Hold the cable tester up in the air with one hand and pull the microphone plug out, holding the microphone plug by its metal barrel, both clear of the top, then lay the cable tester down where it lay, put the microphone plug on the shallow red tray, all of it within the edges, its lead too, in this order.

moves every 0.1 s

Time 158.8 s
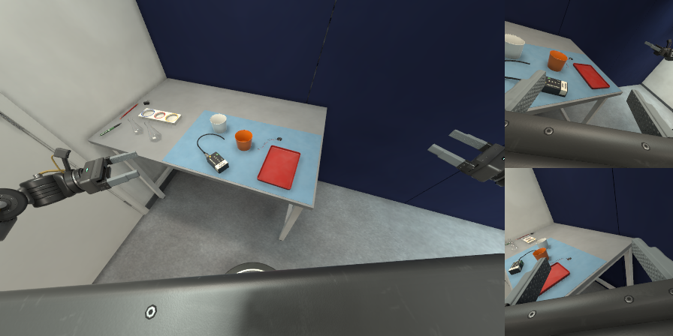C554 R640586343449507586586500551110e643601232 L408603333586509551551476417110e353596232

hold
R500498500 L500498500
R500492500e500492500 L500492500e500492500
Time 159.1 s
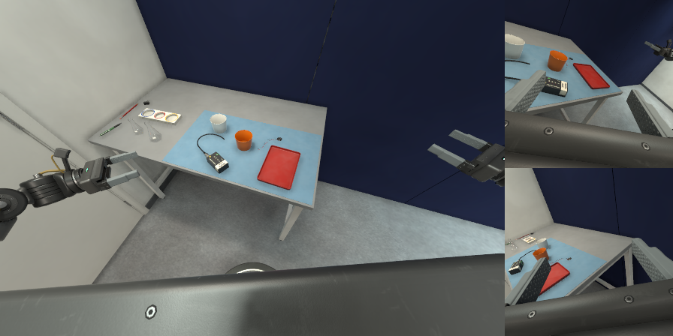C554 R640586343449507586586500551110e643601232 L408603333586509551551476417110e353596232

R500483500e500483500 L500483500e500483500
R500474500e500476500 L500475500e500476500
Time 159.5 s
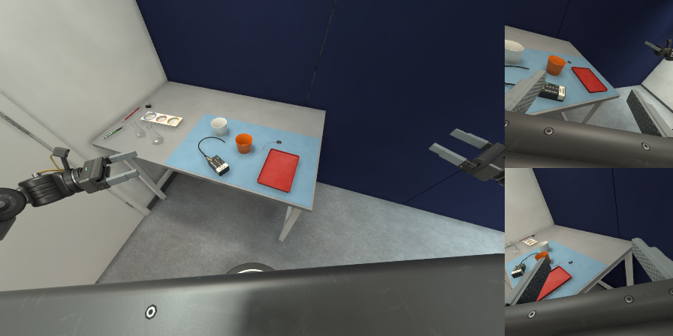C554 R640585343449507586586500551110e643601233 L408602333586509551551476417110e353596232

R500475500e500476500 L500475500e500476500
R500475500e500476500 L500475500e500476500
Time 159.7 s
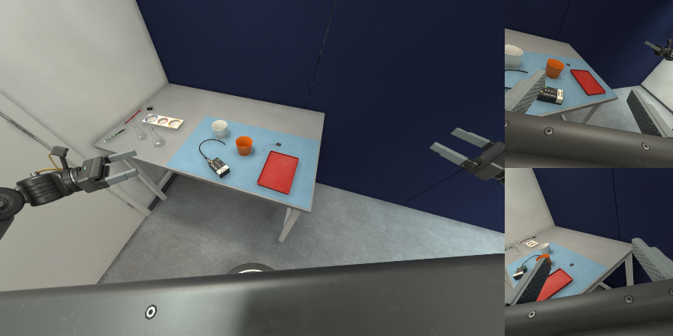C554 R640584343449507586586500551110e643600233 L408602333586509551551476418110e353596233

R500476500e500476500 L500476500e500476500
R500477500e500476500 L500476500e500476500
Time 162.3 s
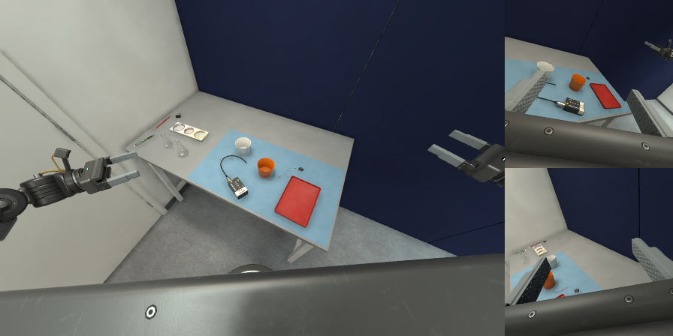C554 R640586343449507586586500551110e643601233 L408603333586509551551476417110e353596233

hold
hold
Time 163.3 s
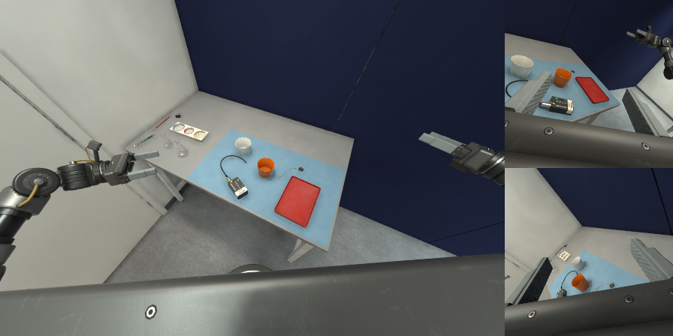C554 R628585346446514583579541545106e643602237 L421609339594510532533473410097e356598249

R474496506483500520500 L525511510499514504497
R474496507483499520500 L524511509500514505500
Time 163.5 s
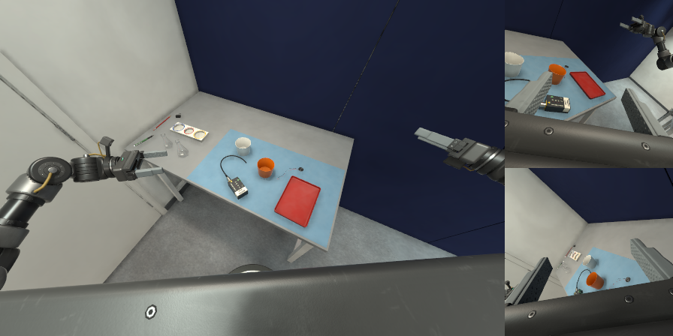C554 R623584347443516581572557539106e643603240 L426611341597512523525473407094e357597258

R474497507483499519497 L522511509500513507497
R473497507483499519500 L520510509501513508500
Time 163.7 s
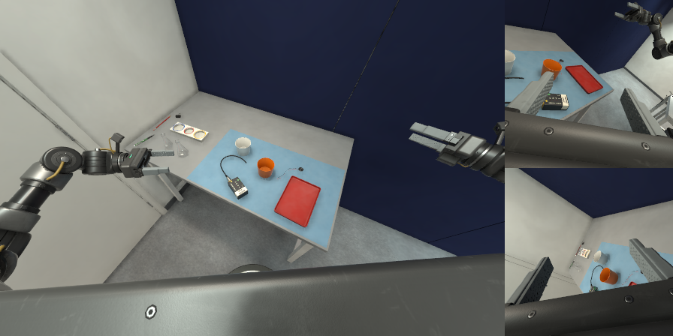C554 R618583349441518579564569533103e643602242 L430613343598516515518474405091e359595266

R472498506482500519500 L518510508502512509497
R470499505482500518500 L517509507502512509500
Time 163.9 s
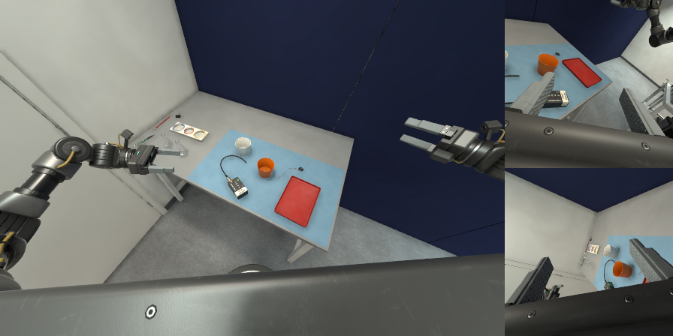C554 R612583350439519576555580524103e643602245 L434615344597521507512476404088e362592274

R468500504481499517500 L516509506502511510497e510479535
R465501504480499516500 L516509507502511510500e510475533
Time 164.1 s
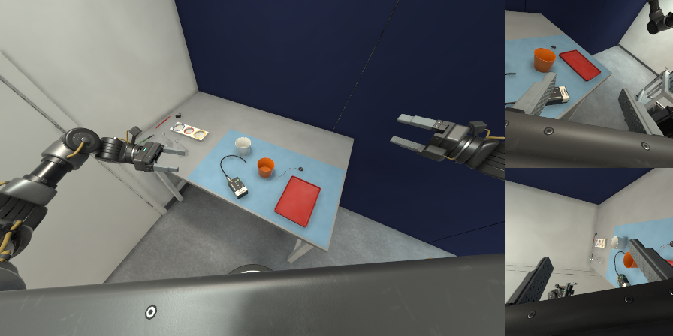C554 R606583351436522574545588513103e643602248 L437617346596527500506478403085e364589281

R464502505479499516497 L515509507503510511497e510475530
R462503504478499516500e498498523 L514509507504509512500e510477529
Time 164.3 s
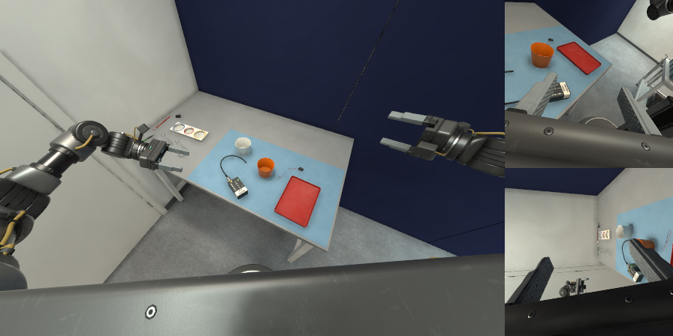C554 R599584352433525570536593501100e643601252 L440619347594534494501480402082e366584287

R461503504478499517496 L513509507504509512496e512476527
R462503503478499516500 L513509507504509512500e513476526
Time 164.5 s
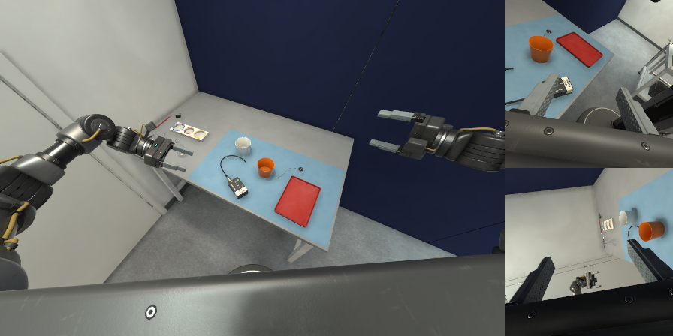C554 R591584352430528566525596487098e642601257 L442620348591541490497483402078e368580292

R462503504478499516500 L512509507504508512497e513476525
R460504503478498515500e502491520 L512508506504508512500e514476522
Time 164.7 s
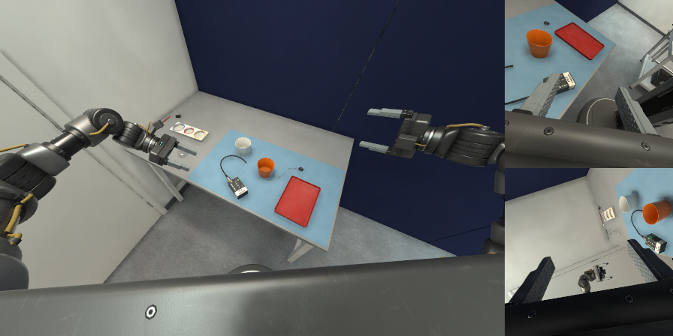C554 R584585353426530561516595473098e641601261 L444622350586548486493485401075e370575297

R458505502477499514500e502489520 L511508506504507512497e514478521
R457508500476499512500 L511508507505507513500e516482520
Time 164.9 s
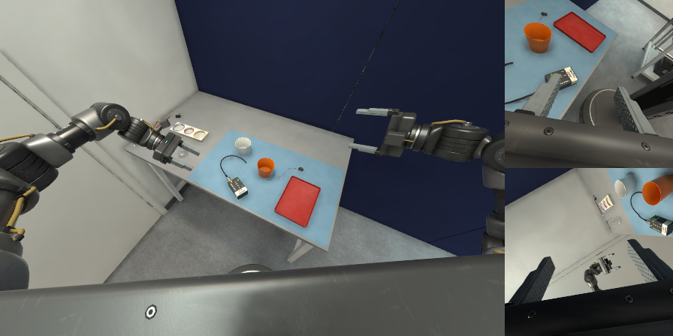C554 R576586353423532556508591459098e642599265 L447624351582555484489487401072e373571301

R456509499475500511497 L511508507505506513497e517486519
R455511498474499509500e490497532 L510508507505506513500e517486517
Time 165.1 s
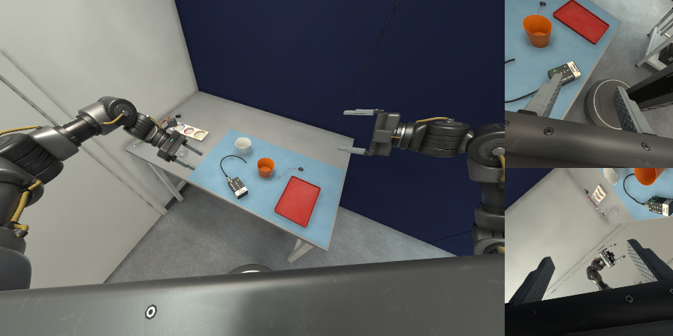C554 R568588353421535550502583444095e640598270 L449625352576563482486489402069e376568305

R454512498474499508500e492492532 L510508507505505513497e516484516
R454513497474499507500e489493533 L510508507505505513500
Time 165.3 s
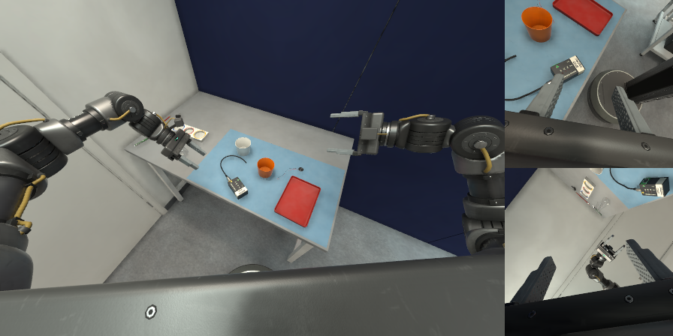C554 R559591353419539543498572431095e639597276 L451627353570570482483491402066e379565308

R454513497474500507497e485496533 L509508507505505513497
R453515495473500506500e483495534 L509507507506505513500
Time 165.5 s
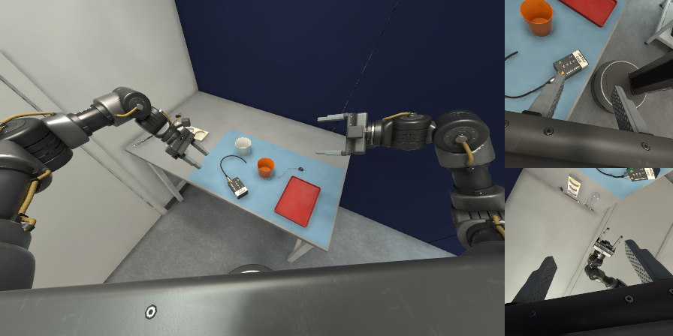C554 R550593352417542536495559419092e636596283 L452628355563576482481493402063e383563311

R453518495473501504500e483493534 L508507507506504513497
R452521494473503500500e482490535 L509507507506504514500e518486513
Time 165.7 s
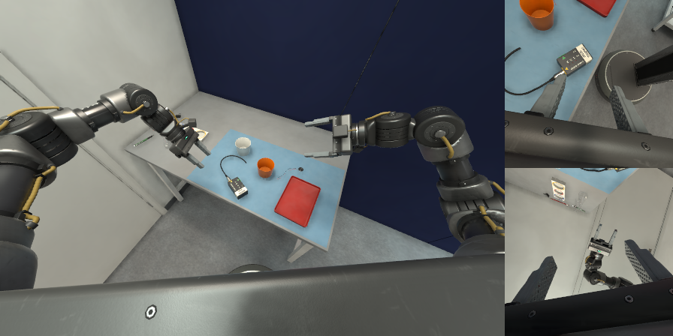C554 R541597351416546528494543410092e633595289 L454630356556581484479495402060e386561313

R453524492473504498500e478490536 L508507507506503514496
R453526491473504495500e475489538 L508506507506503513500
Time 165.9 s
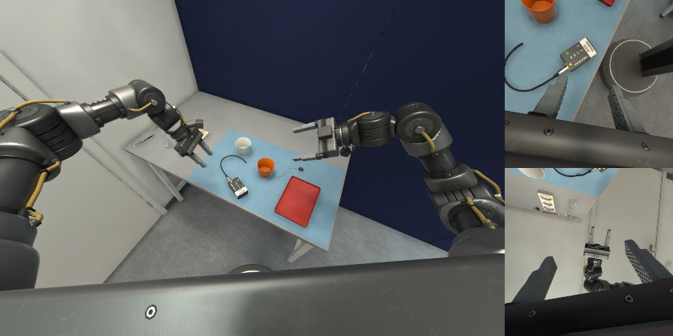C554 R532602350418553522492527404092e629593296 L456631358548587486477497403056e390558316

R454528490473505494497e471490538 L507506506506503513497
R454530491475506492500e468489538 L507505507505503512500e520487511
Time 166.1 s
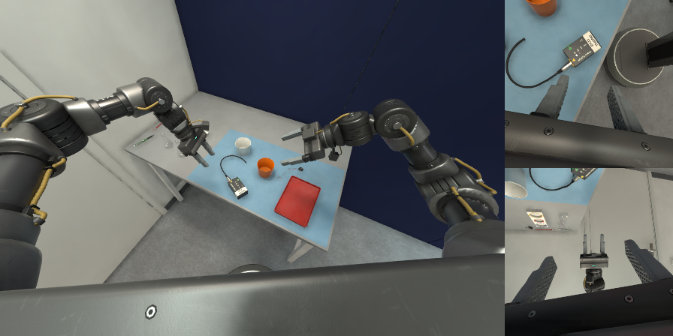C554 R523607348421559514489510401091e623591303 L457632359540591488475498403053e393556318

R455532491476508491496e466488536 L506504506505502510497e519484510
R458536491478510488500e464486535 L505503505504502508500
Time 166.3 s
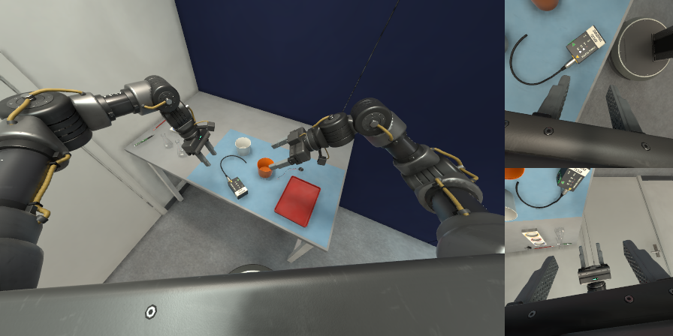C554 R514614346425566509484495401088e617590310 L458633360534593490474499403050e397554320

R461538492480513486500e460487534 L503502503503501506500
R464541493483514484500e456488532 L502501502
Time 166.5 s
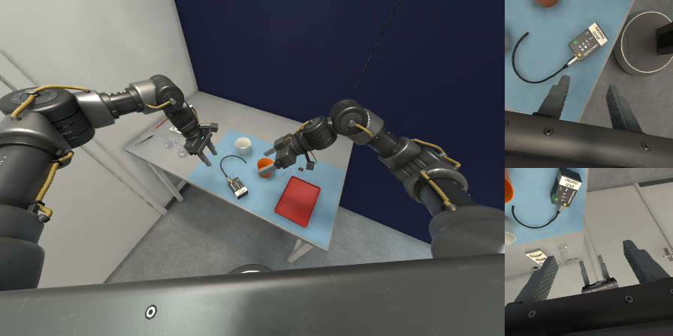C554 R507621345432573506475484404088e609587316 L459633361531595492473500404050e399552321

R466543494485516483497e453485531 L500501500
R469546496488518483500e450489526
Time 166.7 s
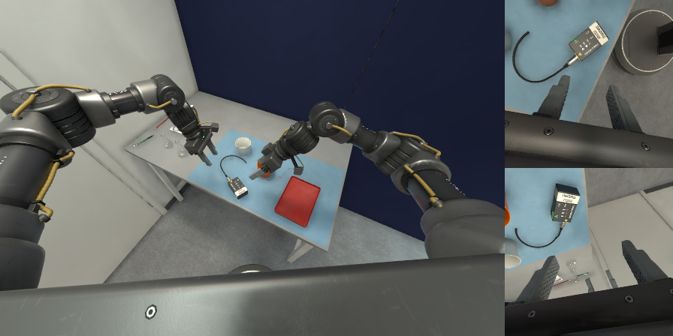C554 R501629344442581505463479409085e600585322 L459633361530595492473500404050e400552321

R472548499492520483500e449492522
R477551503496521484500e448501515
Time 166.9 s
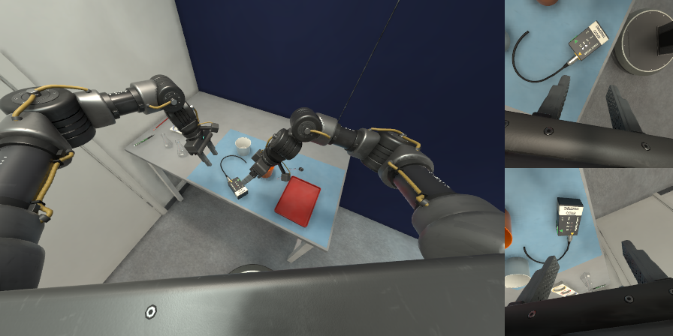C554 R496639344452587508449479416085e591583326 L459634361530595492473500404050e400552321

R481552505500522484500
R484553506502522485500
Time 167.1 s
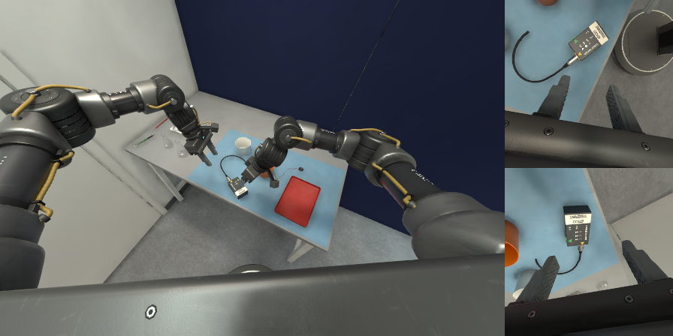C554 R492649345463592514436485425085e581584328 L459633361530595492473500404050e400552321

R485550507504521486497
R488541506504518488500
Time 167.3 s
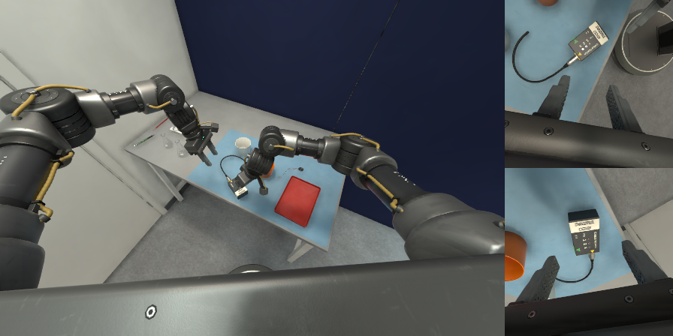C554 R489658347473594521425493434085e571588328 L459633361530595492473500404050e400552321

R491532504503514490500
R495518502502509494500
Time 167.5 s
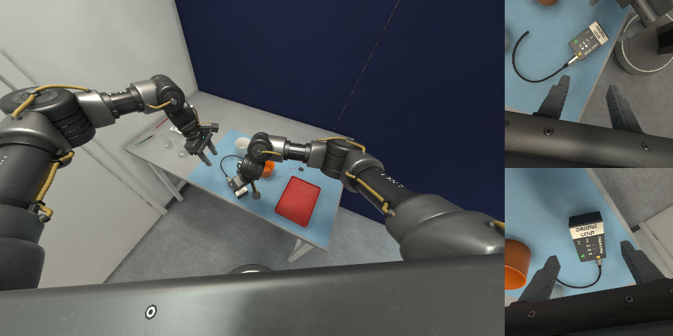C554 R488664347481595524420499440082e563590327 L459633361530595492473500404050e400552321

hold
hold
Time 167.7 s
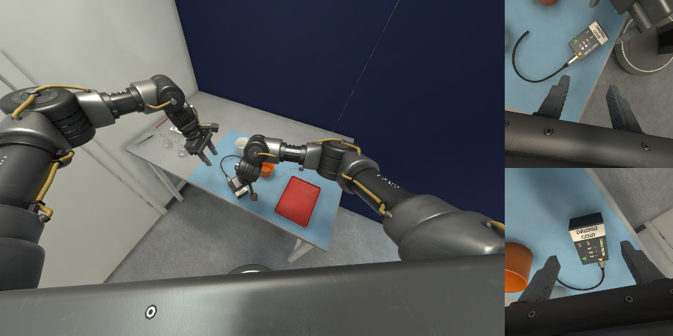C554 R488665347483595525418501442082e560591327 L459633361530595492473500404050e400552321

hold
hold
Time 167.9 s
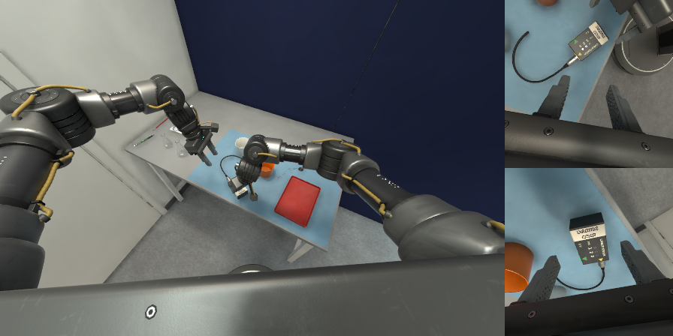C554 R488665347483595525419500442082e560591327 L459633361530595492473500404050e399552321

L500500500
hold
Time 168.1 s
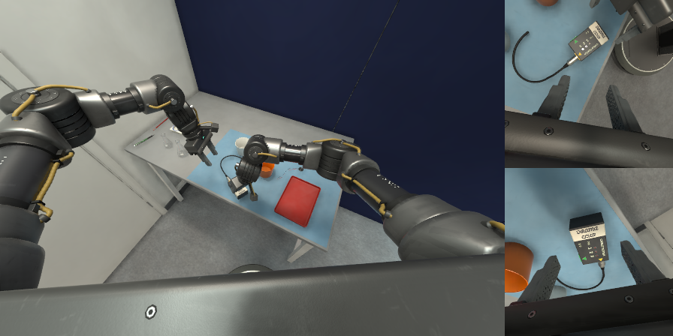C554 R488665347483595525419501442082e560591327 L459633361530595492473500404050e400552321

hold
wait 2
R499510502
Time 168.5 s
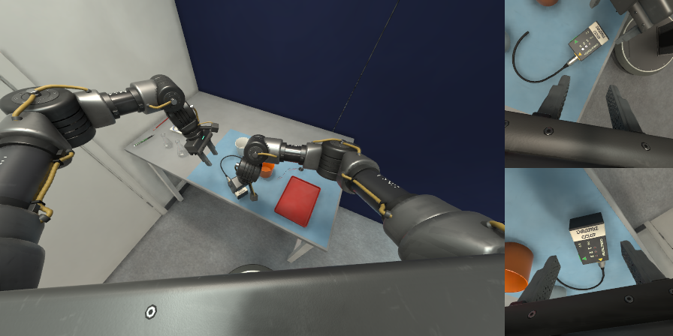C554 R488665347483595525419500442082e560591327 L459633361530595492473500404050e400552321

R498521504
R496533506500501500500
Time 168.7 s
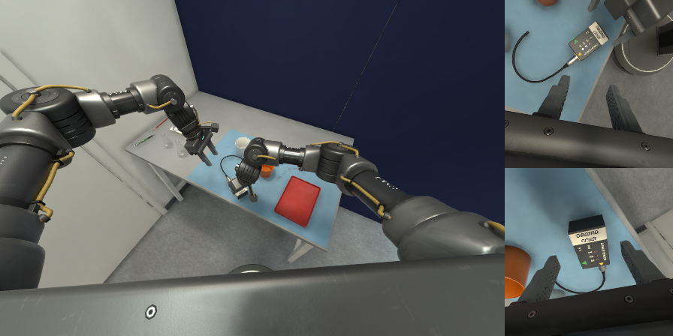C554 R487670348483595525419500442082e560593326 L459633361530595492473500404050e400552321

R496537507
R496537506500501501500e493513492
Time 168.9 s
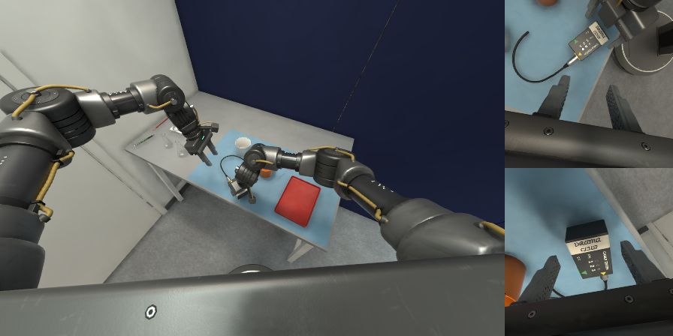C554 R486677350483595525418500443082e558596324 L459633361530595492473500404050e400552321

R497531505500501501500
R497524504
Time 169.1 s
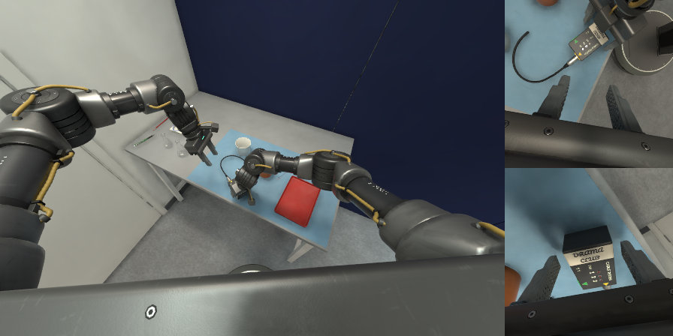C554 R486683351483595525418500443082e557598323 L459633361530595492473500404050e400552321

R498518503
R499511502
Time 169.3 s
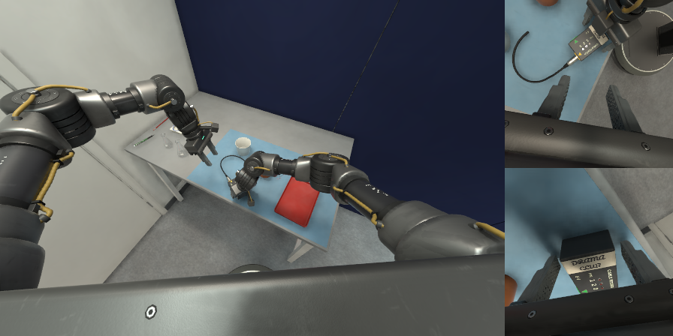C554 R485686351483595525418500443082e556599322 L459633361530595492473500404050e400552321

hold
hold
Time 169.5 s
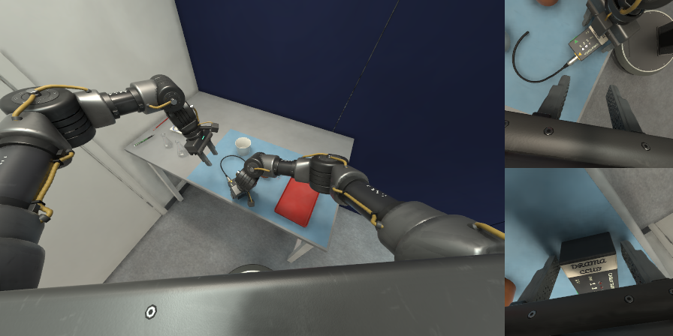C554 R485687351483595525418500443082e555600321 L459633361530595492473500404050e400552321

R500499500500500500460
R500499500500500500460
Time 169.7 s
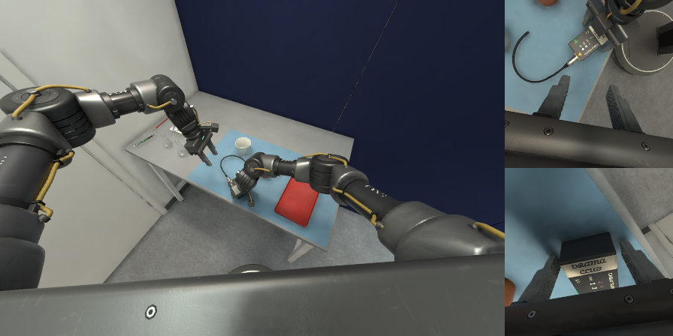C554 R485687351483595525418500443074e555600321 L459633361530595492473500404050e400552321

R500500500500500500460
R500500500500500500460
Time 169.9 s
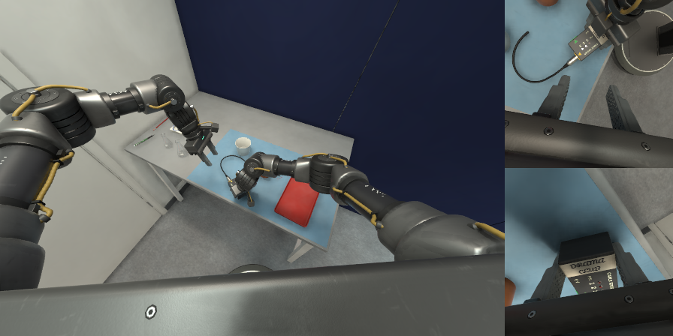C554 R485687351483595525418500443060e555600321 L459633361530595492473500404050e400552321

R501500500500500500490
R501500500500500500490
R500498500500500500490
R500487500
